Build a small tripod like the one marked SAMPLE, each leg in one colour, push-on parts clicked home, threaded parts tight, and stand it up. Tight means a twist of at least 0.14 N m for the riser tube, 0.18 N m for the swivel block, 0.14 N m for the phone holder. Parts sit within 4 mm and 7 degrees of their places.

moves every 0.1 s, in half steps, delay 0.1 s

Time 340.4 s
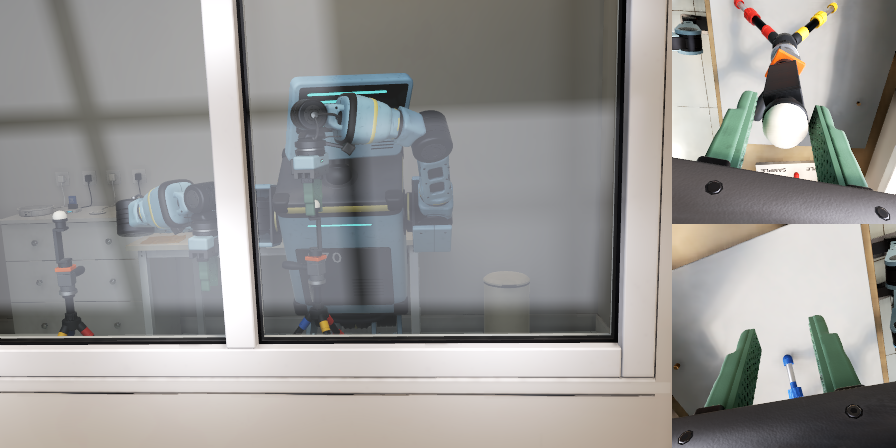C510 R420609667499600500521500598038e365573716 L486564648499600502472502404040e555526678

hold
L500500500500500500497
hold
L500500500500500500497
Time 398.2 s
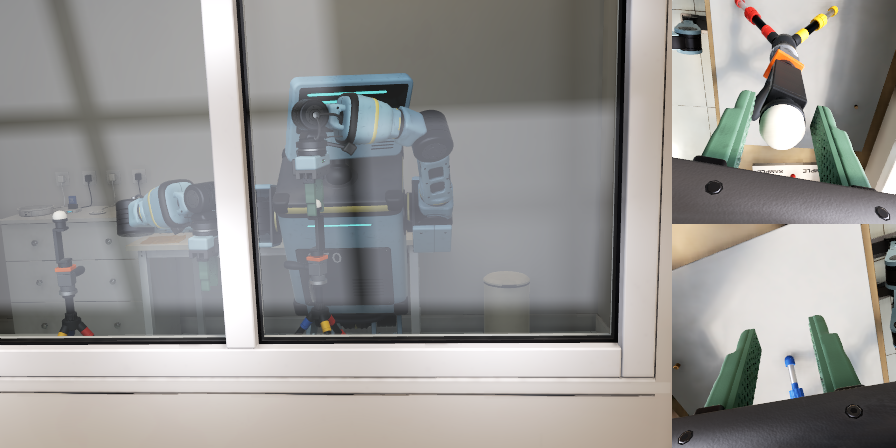C510 R420609667499600500521500598038e365573716 L487564648499600503474502404044e556525678

L500500500500500500497
L500500500
L500500500500500500497
L500500500500500500500
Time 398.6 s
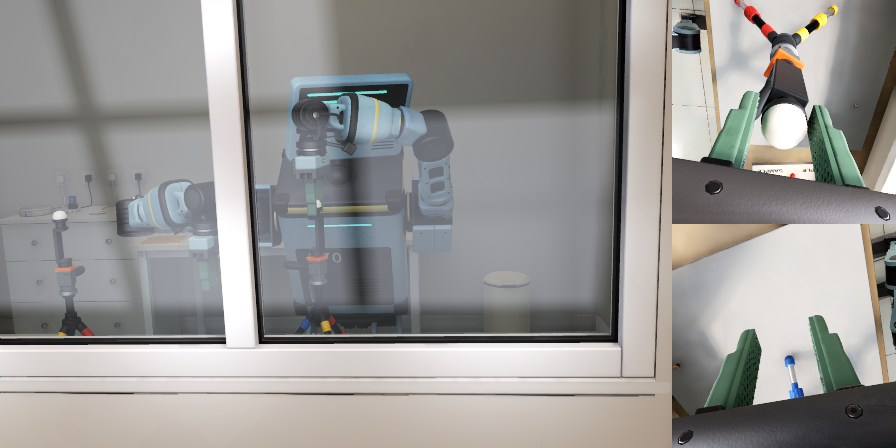C510 R420609667499600500521500598038e365573716 L487564648499600502474502404039e556525678

L500500500500500500497
hold
L500500500500500500497
hold
L500500500500502500500
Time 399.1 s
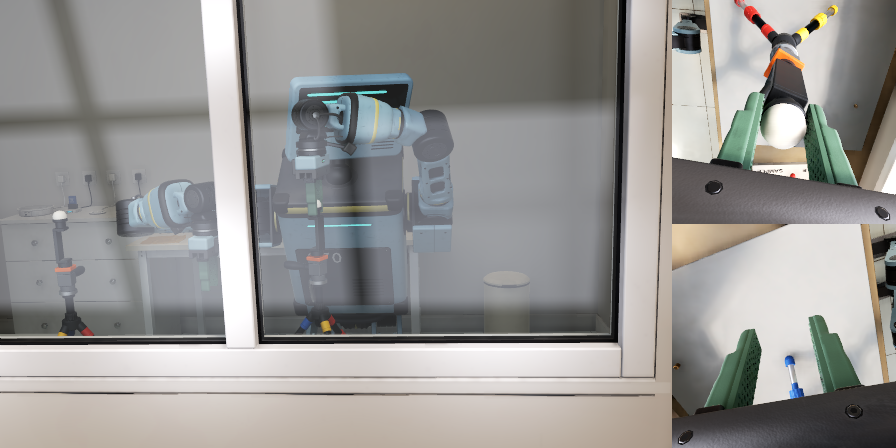C510 R420609667499600500521500598038e365573716 L487564648499600502474502404031e556525678

L500502500500516500500
L500502500500534500500
L500502500500566500500
L498502501500594500500
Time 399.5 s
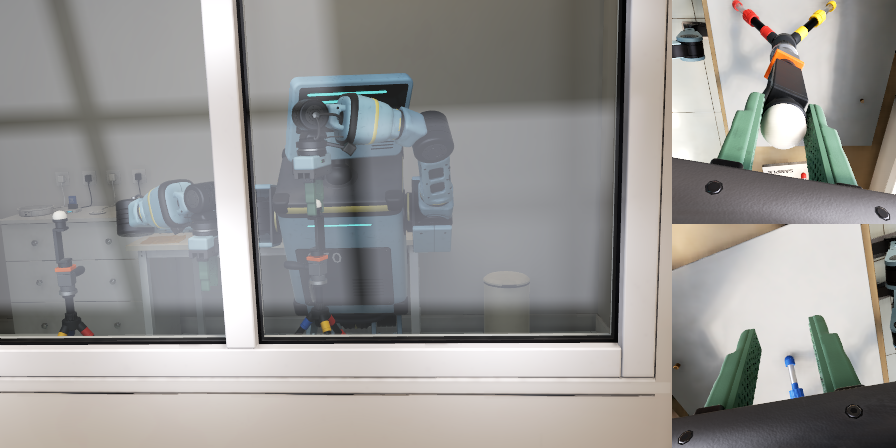C510 R420609667499600500521500598038e365573716 L487564648499600502462501407031e556526677

L498502501502608499500
L500502500502610499500e498522483
L500502500502610499500
L501502502500610500500
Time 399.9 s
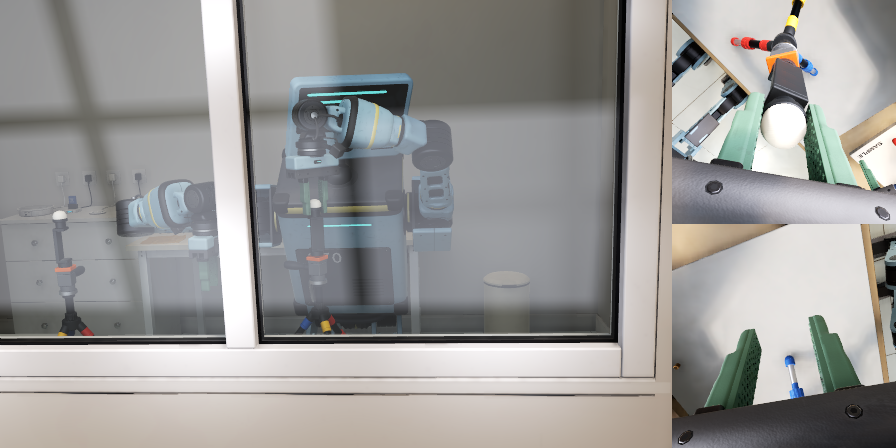C510 R420609667499600500521500598038e365573716 L487564648499600502409500458031e556531673

L500502500500608500500e499518487
L500500500502608499500
L498500501502610499500
L498500501502610499500e497520490
